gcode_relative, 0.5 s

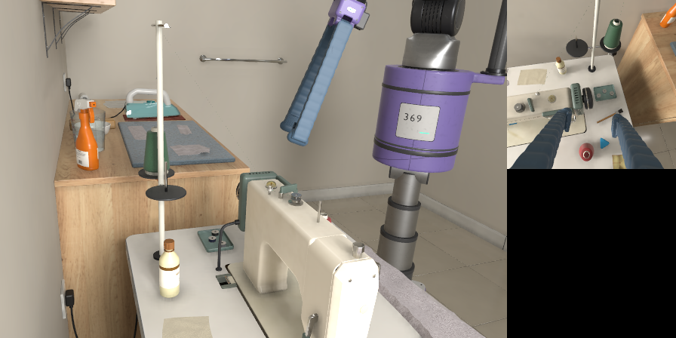R 689 -248 337, 15 -28 -95, -88 -47 0, 93. Camera 1633 52 550, -88 -37 -31, -41 91 5

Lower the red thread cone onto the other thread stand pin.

G91 G1 X-12.1 Y54.3 Z-49.8 A-2.6 B-1.3 C-12.7 S96.9
